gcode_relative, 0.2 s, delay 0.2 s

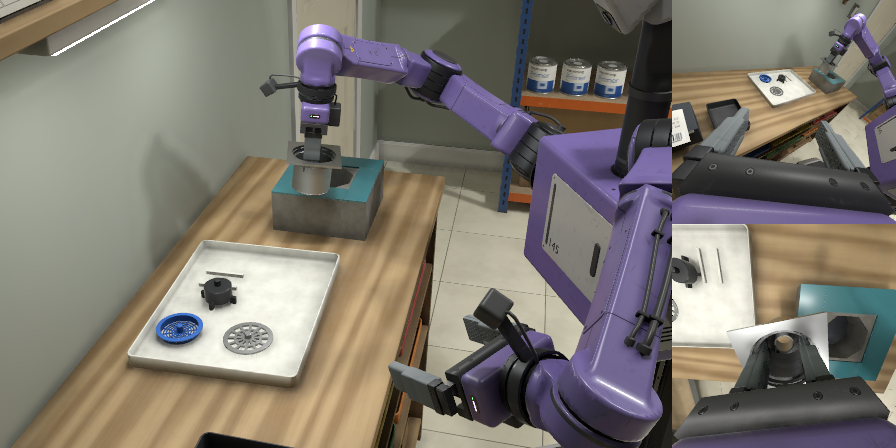R 490 -344 172, 9 0 -100, -23 -97 -2, 42. L 497 349 273, 31 -88 -37, -92 -38 13, 94. Base. Camera 749 937 793, -20 -84 -50, -97 23 0

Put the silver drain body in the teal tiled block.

T1 G91 G1 X-15.4 Y-28.4 Z-3.3 A0.2 B1.9 C-3.7 S57.6
